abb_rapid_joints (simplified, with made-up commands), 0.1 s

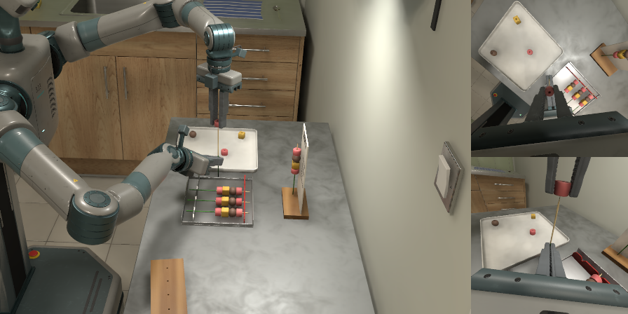R joints 76 46 -92 121 -148 30 50, 638 -26 60, 54 72 -44, 80 -60 0, 2. L joints 110 9 -96 77 110 -91 120, 638 -28 195, 0 0 -100, 80 -60 0, 21. Torso joints 577. Base. Camera 695 -1573 1005, 0 86 -51, 100 2 3
T_ROB_R: MoveAbsJ [75.9,46.2,-91.7,120.9,-148.4,29.9,49.8], v10, fine, tool0;
T_ROB_R: g_MoveTo 1.6;
T_ROB_L: MoveAbsJ [110.1,8.7,-96.4,76.8,109.9,-91.2,120.3], v10, fine, tool0;
T_ROB_L: g_MoveTo 21.3;
Set_torso [577.3];
Set_base [0.0,0.0,0.0];

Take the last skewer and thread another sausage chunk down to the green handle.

T_ROB_R: MoveAbsJ [76.1,46.2,-91.9,120.9,-148.1,30.0,49.7], v20, fine, tool0;
T_ROB_R: g_MoveTo 0.0;
T_ROB_L: MoveAbsJ [109.0,9.0,-96.8,77.8,109.0,-90.1,121.0], v80, fine, tool0;
T_ROB_L: g_MoveTo 19.5;
Set_base [0.0,0.1,0.0];
